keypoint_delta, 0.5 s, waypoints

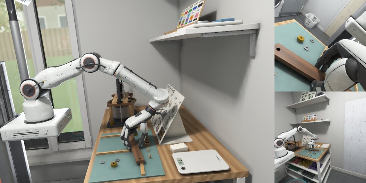R -57 516 1019, -14 99 -3, -97 -14 -18, 32, tips 21 39 176, 34 92 179, 8 93 177, -14 58 83, -30 57 75. Base. Camera 554, -2 21 98, 100 8 0

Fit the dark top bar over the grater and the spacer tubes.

R500454511487499500517504498t504535487i497477492m499485494r499503497l499502497 B500500500
